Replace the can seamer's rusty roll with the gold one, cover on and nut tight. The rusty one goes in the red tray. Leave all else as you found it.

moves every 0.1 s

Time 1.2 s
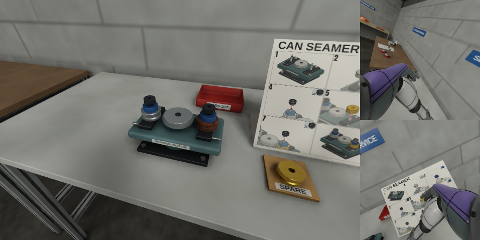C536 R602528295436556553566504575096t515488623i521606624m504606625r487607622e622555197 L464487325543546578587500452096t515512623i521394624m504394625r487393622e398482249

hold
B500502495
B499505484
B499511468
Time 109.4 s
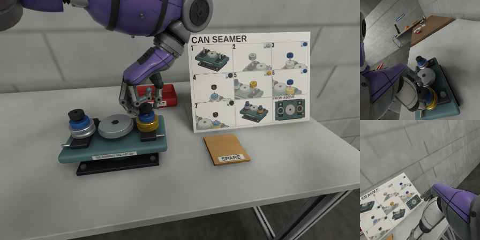C536 R602528295436556553566504575096t515488623i521606624m504606625r487607622e622555198 L482551333500600500591500541036t515478625i523428626m507427626r490460566e450492299

hold
L500500500t500497500i500503500m500503500
L501500500500502500500t500494500i500507500m500506500
L500500500500504500500
L500500500500509500500t499495500i500507500m500506500
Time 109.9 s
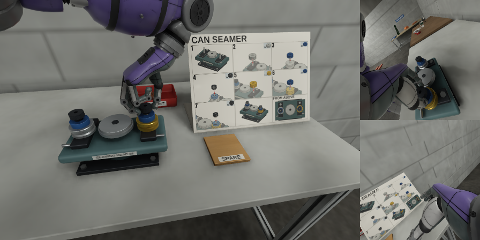C536 R602528295436556553566504575096t515488623i521606624m504606625r487607622e622555198 L482551333500600500592500539028t516474625i523432626m507432626r490460566e449492299

L500500500500515500500t500498499i500503499m500502499
L500500500500530500500t500491498i500505498m499504498r500500499
L500501500500546500500t500485496i499508497m499506497r500500497
L500500499500555500500t501483495i499509497m500508497e472492490
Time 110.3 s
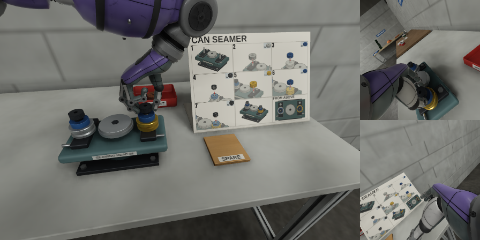C536 R602528295436555553566504575096t515488623i521606624m504606625r487607622e622555198 L482551333500600500600500498025t516473625i524434625m506433625r490460565e444490297

L500500499500557500500r500500497e463501492
L500500499500558500500r500500497e453516496
L500500499500558500500e448531499
L500500500500559499500t500485496r500500497e445541497
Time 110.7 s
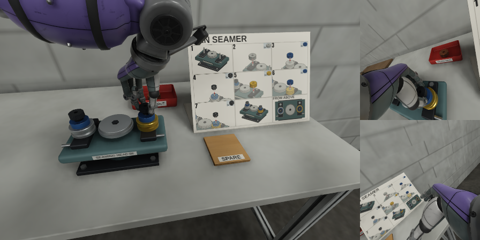C536 R602528295436555553566504575096t515488623i521606624m504606625r487607622e622555198 L482551333500600500565500424024t516472624i524433625m507433625r490460561e426496295

L500500500499557499500e447546493
L500500500500558500500r500499497e449546487
L500500500500559500500
L499499499500558500500
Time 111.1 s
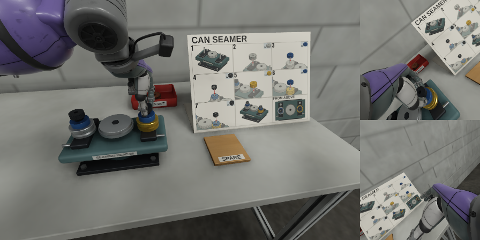C536 R602528295436555553566504575096t515488623i521606624m504606625r487607622e622555198 L482551333500600500489500401024t515472624i524434625m507433625r490459557e407513290

L499499500500559500500r500499499
L500500500500558499500
L500500500499557499500
L500500500499556499500r500499499e504505505
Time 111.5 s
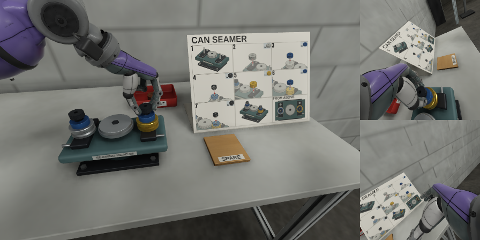C536 R602528295436555553566504575096t515488623i521606624m504606625r487607622e622555198 L482551333499600500420499440024t516472624i524434625m507433625r490458557e399521285

L500499500500556500500
L500499500500557500500
L500499500500558500500
L500499500500544499500
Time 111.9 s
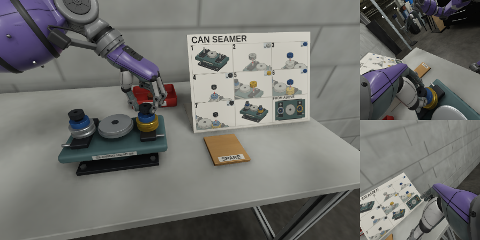C536 R602528295436556553566504575096t515488623i521606624m504606625r487607622e622555198 L482551333499600500401499516024t516472624i524434625m507433625r490457556e407522293

L500499500500523499500
L500499499
hold
hold
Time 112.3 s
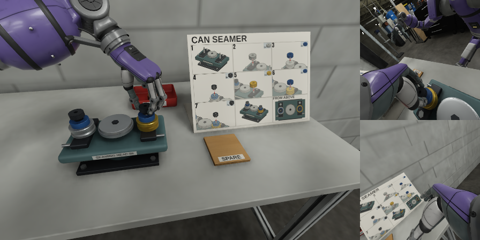C536 R602528295436556553566504575096t515488623i521606624m504606625r487607622e622555198 L482551333501600500407501536024t516473624i524434625m507433625r490457556e411523296

L500499500500494500500t500493498i499504499m500504499
L500499499500486500500t501500500i500499500m500499500e490496492
L500499499500471501500t500501500
L500499500500455501500t501501500i500498500m500498500
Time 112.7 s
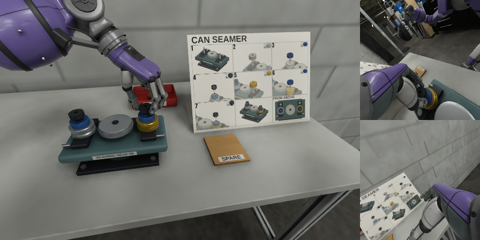C536 R602528295436556553566504575096t515488623i521606624m504606625r487607622e622555198 L482551333500600500403500523027t515474624i524433625m507432626r490457556e407522293

L499500500500446500500t501501500i500498500m500498500
L500500499501444499500t501503500i500497500m500497500e481494480
L500500499501445500500i500497500m500496500
L500500499501447500500t500503500m500498500
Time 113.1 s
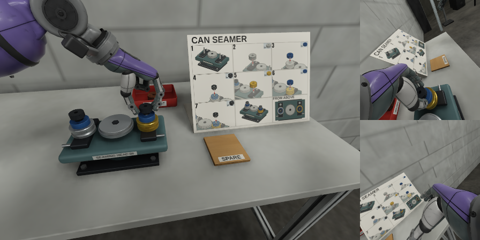C536 R602528295436555553566504575096t515488623i521606624m504606625r487607622e622555198 L482551333499600500419499442033t516477624i524430625m507429626r490457556e399520285

L501500500500446499500r500502505e509487505
L501500500500444500500r500503506
L501500501500442500500r500503507e530477520
L501500501501442501500t499500500r500501506
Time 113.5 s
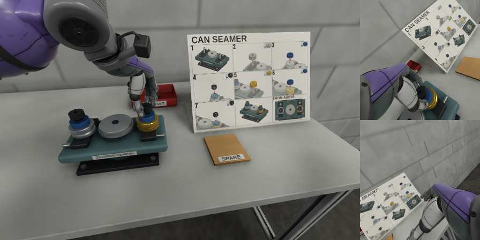C536 R602528295436556553566504575096t515488623i521606624m504606625r487607622e622555198 L482551333501600499485499401035t516478624i524429625m507428626r490460562e405513289

L500500501500441501500
L500500500500441501500e550480524
L501500500500442501500e551482520
L501500500499441502500e551474512
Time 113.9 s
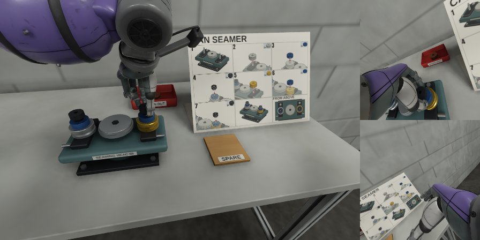C536 R602528295436556553566504575096t515488623i521606624m504606625r487607622e622555198 L482551333502600500563499422035t515478624i524429625m507428626r490460565e424505299

L500500500499440502500e548472505
L500499500500440501500e545472500
L500500500500442501500e540479498
L500500500500442501500e535484497
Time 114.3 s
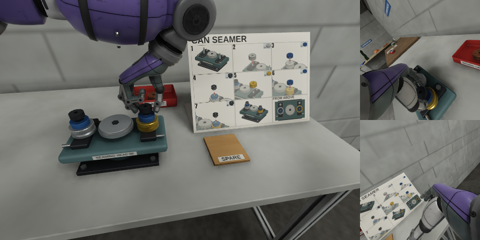C536 R602528295436556553566504575096t515488623i521606624m504606625r487607622e622555198 L482551333500600500600500497035t515478624i524429625m507428626r490460566e442494299

L500500500500452500500e527490498
L500499501500472500500
hold
hold
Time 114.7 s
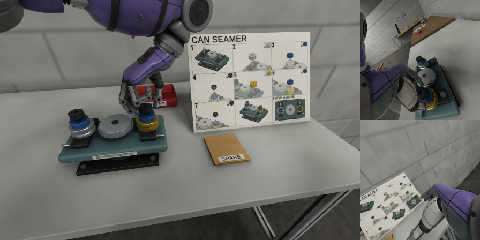C536 R602528295436556553566504575096t515488623i521606624m504606625r487607622e622555198 L482551333500600500591500541035t515478624i524429625m507428626r490460566e449492299

hold
L500500500500502500500t500495500i500504500m500505500
L500500500500505500500i500505500m500506500
L500500500500510500500t500495500m500506500
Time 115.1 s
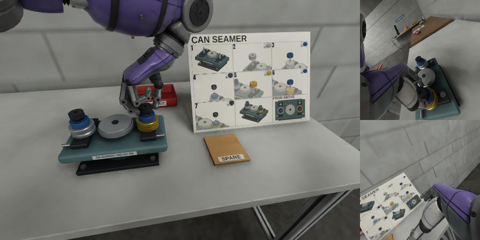C536 R602528295436556553566504575096t515488623i521606624m504606625r487607622e622555198 L482551333500600500592500538029t515475624i524432625m507431626r490460566e449492299

L500500500500517500500t500495500i499505500m500506500
L500500499500533500500t500501500i499503500m500501499
L500500499500548500500t500494498i499503499m500504498e480489490
L500500499500557500500t500488496i499505498m499506497r500500498
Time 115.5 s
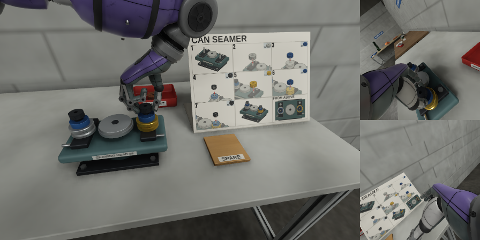C536 R602528295436555553566504575096t515488623i521606624m504606625r487607622e622555198 L482551333500600500600500494027t515475625i524433626m507434625r490460566e444489297

L500500500500558500500t501483495i499507498m499508497r500500497e461504493
L500500500500558499500e451521498
L500500500499559499500t500485496i499508498r500500497e446536500
L500500499500557500500r500500497e446543497
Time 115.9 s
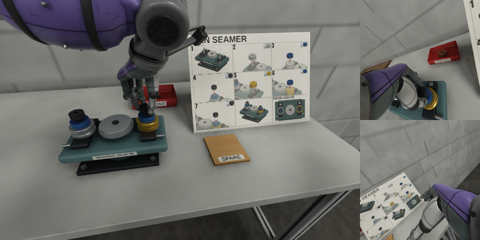C536 R602528295436555553566504575096t515488623i521606624m504606625r487607622e622556198 L482551333500600499563499422024t516473624i524433625m505434625r490460562e425496295

L500500499500558500500e447547492
L500500500500558499500r500500497e450544485
L500500500500559499500
L500500499500558500500
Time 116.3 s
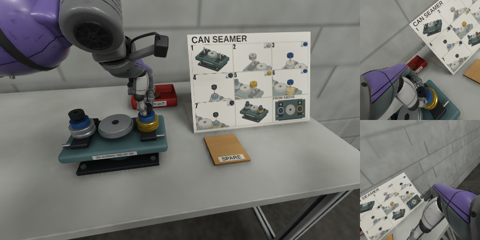C536 R602528295436555553566504575096t515488623i521606624m504606625r487607622e622555198 L482551333500600500484500401024t515473624i524433625m505434625r490460559e405513289

L500500499500558500500t500486496r500499498
L500500500499558500500
L499500500499556499500
L500500500499556499500r500499499e505504506
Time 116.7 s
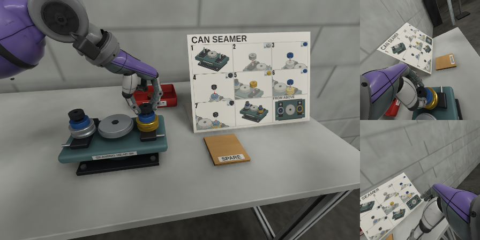C536 R602528295436555553566504575096t515488623i521606624m504606625r487607622e622555198 L482551333499600500417499444024t515473624i524433625m505434625r490459557e399521285

L500500500500556500500
L500500500500556500500
L500500500500557500500r500498499
L500500500500540500500
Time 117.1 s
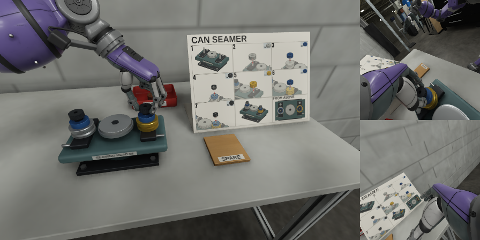C536 R602528295436556553566504575096t515488623i521606624m504606625r487607622e622555198 L482551333500600500402500520024t515473624i524434625m505434625r490458556e407522293

L500500499500518500500
L500499499t499487497i499507498m501506498
Lt499491498i499505499m501505499
hold
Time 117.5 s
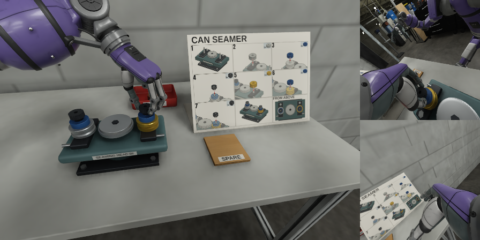C536 R602528295436556553566504575096t515488623i521606624m504606625r487607622e622555198 L482551333500600500406501535025t514473624i524434625m506434625r490456555e411523296

L500500500500493500500t500496499i500502499m500502499
L500500500500484500500t501500500i500499500m499500500
L499500500500468501500t501500500m499499500e479497483
L499500500500452501500t501501500i500498500m499498500
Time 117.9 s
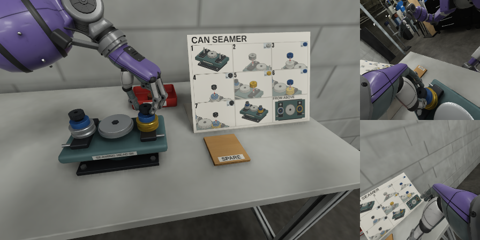C536 R602529295436555553566504575096t515488623i521606624m504606625r487607622e622556198 L482552333500600500401500512027t513475624i524433625m506433626r490456555e406522292

L500500499500445500500t501502500i500498500m500498500
L500500499501444499500t501503500i500497500m500497499e482492480
L500500500501444499500
L500499500501445500500r500501502
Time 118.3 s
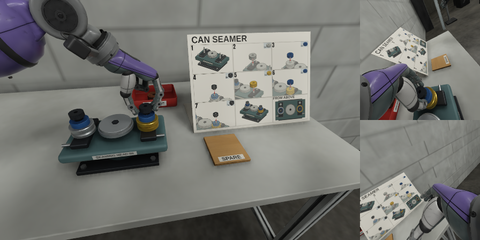C536 R602528295436556553566504575096t515488623i521606624m504606625r487607622e622555198 L482551333500600500421499438033t514477624i524429625m505429625r490456555e398519284

L501499500500446500500i500499500m500499500r500502505
L502500500500444500500m501499500
L501500500501443500500r500501505e531478521
L501500500501440501500r500501505
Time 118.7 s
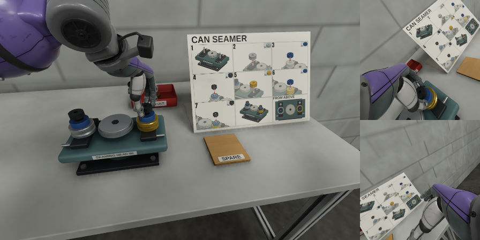C536 R602528295436556553566504575096t515488623i521606624m504606625r487607622e622555198 L482551333501600499489499401034t514478624i524429625m506428625r490458561e406513290

L500500501500440501500r500501505e547476525
L501501501499442501500
L501500500500441501500e551482519
L501500499499441502500e550473510
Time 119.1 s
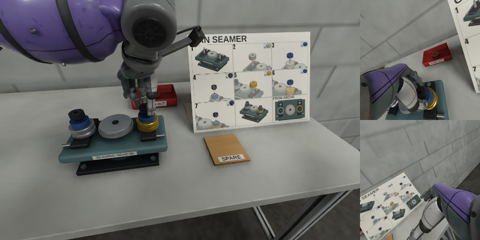C536 R602528295436556553566504575096t515488623i521606624m504606625r487607622e622555198 L482552333502600500567499426035t515478624i524428625m506428625r490459565e425505299

L500500500499442502500e547470503
L500499500500442501500e543475500
L500500500500441501500e540480498
L500500501500441501500e535486498
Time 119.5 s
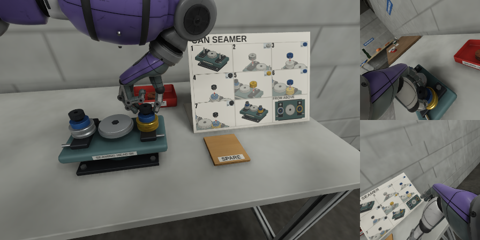C536 R602528295436556553566504575096t515488623i521606624m504606625r487607622e622555198 L482552333500600500600500500035t515478624i524428625m506428625r490459565e443494299

L500499501500455500500e525490498
L500499500500478500500
hold
hold
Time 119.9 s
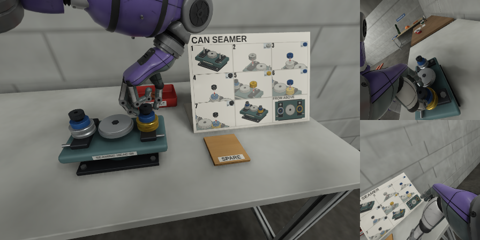C536 R602528295436556553566504575096t515488623i521606624m504606625r487607622e622555198 L482551333500600500591500541035t515478624i524428625m506428625r490459565e449492299

hold
L500500500500502500500t500495500i500505500m500505500
L500500500500505500500t500490500m500510500
L500500500500510500500t500496500i500505500m500507500
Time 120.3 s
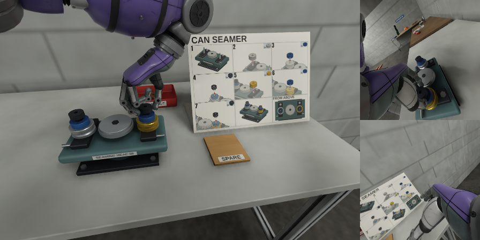C536 R602528295436556553566504575096t515488623i521606624m504606625r487607622e622555198 L482551333500600500592500539030t515476624i524431625m506430625r490459565e449492299

L500500500500517500500t500502500i500501500m500502500
L500501500500533500500t501495499i499503499m500501499
L500501500500549500500t501488497i499506498m500504498r500500497e479490490
L500500500500557500500t501483495i499507498m500506497e468496491
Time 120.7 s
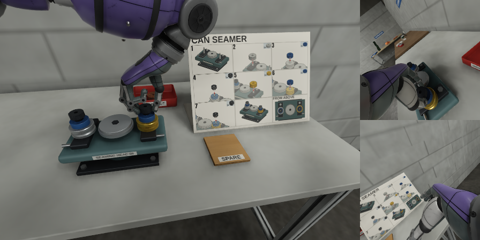C536 R602528295436555553566504575096t515488623i521606624m504606625r487607622e622555198 L482552333500600500600500495026t515474624i524433625m506433625r490459565e444490297

L500500500500558500500r500500497e458508495
L500500500500558499500t500485496i499508498m500507498r500500497e451519497
L500500500500557499500e448530497
L500500500500558500500r500500497e446542496
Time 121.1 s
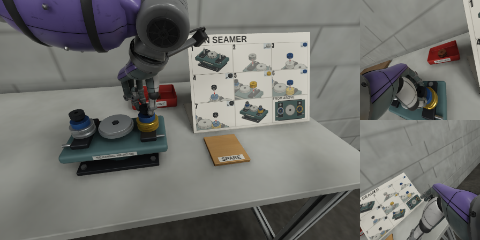C536 R602529295436555553566504575096t515488623i521606624m504606625r487607622e622556198 L482552333500600500562500422024t515472624i524433625m506433625r490459561e425497295

L500500500500558500500r500499497e448545491
L500500500500559500500e450544485
L499500500500559499500
L499500500500558500500r500499498
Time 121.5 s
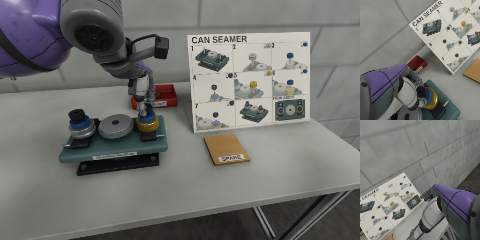C536 R602528295436555553566504575096t515488623i521606624m504606625r487607622e622556198 L482552333500600500483500401024t514473624i524433625m506433625r490458558e405514289

L500500500500555500500
L500500500499554500500
L500500500499554499500e495510497
L500500500499554499500
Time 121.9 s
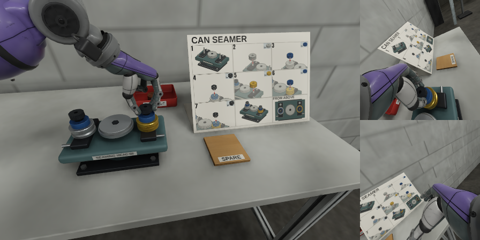C536 R602528295436556553566504575096t515488623i521606624m504606625r487607622e622556198 L482552333499600500419499442024t514473624i524434625m506433625r490458556e399521285

L500500500500554500500
L500500500500557500500e523503522
Re501497497 L500500500500557500500
L500500500500544499500
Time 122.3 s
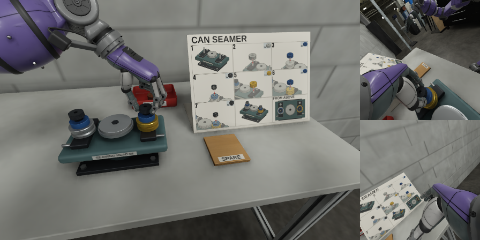C536 R602528295436556553566504575096t515488623i521606624m504606625r487607622e622555198 L482552333500600500401500517024t514473624i524433625m506433625r490458556e407522293

L500500499500522500500
L500500499
hold
L500500500500500500500i499507498r500499499
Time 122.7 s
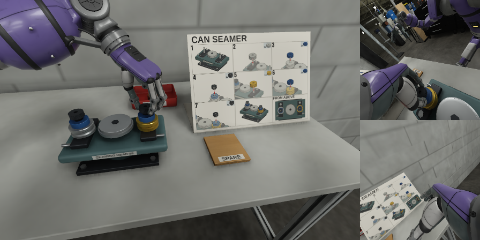C536 R602528295436556553566504575096t515488623i521606624m504606625r487607622e622554197 L482552333500600500406500535024t514473624i524434625m506434625r490458556e411522296

L500500500500495500500t501493499i499503500m500503499
L500500499500486500500t500501500i500499500m500499500r500501500
L500500499500471501500r500501501e480498484
L500500500500455501500t501501500i500498500m500498500
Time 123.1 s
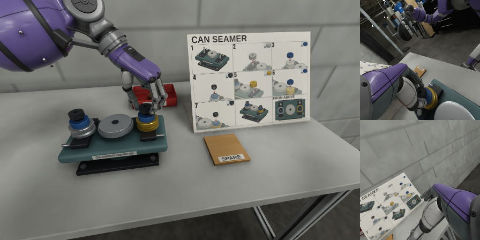C536 R602528295436555553566504575096t515488623i521606624m504606625r487607622e622554197 L482552333500600500401500515027t513475624i524433625m506432625r490458556e407522293

L499500500500446500500t501501500i500498500m500498500
L500500499501445499500t501503500i500497500m500497500e480493479
L500499499501446499500i500497500m500497500
L501499500501448500500m500498500
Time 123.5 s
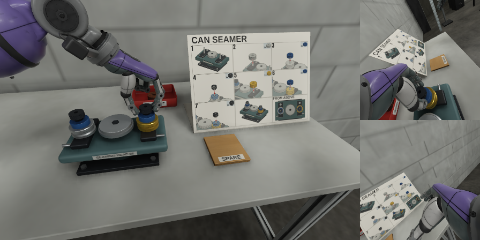C536 R602528295436555553566504575096t515488623i521606624m504606625r487607622e622555197 L482552333499600500418499442033t514477624i524429625m506429625r490458556e399520285

L501500500500447500500r500501504
L501500500500444500500r500502506e518483513
L501500500501443500500r500502506
L501499501501443500500r500501505e538476523
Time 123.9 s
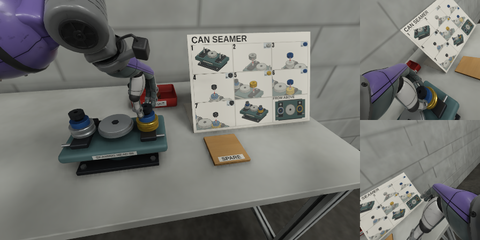C536 R602528295436556553566504575096t515488623i521606624m504606625r487607622e622555197 L482552333500600499483499401035t514478624i524428625m506428625r490460562e405514289

L501499501500442501500r500500504
L500500501500441501500
L501500500500441501500e551483521
L501501499499441501500e551473512
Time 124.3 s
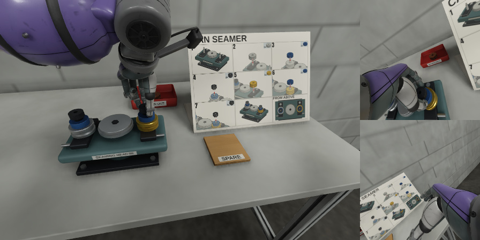C536 R602528295436556553566504575096t515488623i521606624m504606625r487607622e622554197 L482552333501600500561499421035t514478624i524428625m506428625r490460566e423506298

L500500499499441501500e549471506
L500499500499441501500e544474501
L500500501499441501500e542479499
L500499501500442501500e537484498
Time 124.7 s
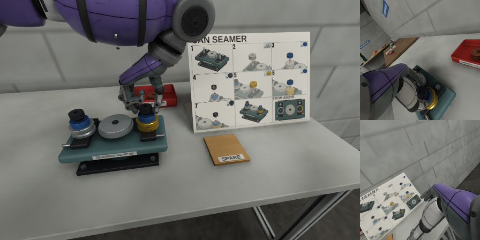C536 R602528295436556553566504575096t515488623i521606624m504606625r487607622e622555197 L482552333501600500599499484035t514478624i524428625m506428625r490460566e442495300

L500499500500450501500e528489498
L500499500500470500500
L500500500500490500500
hold
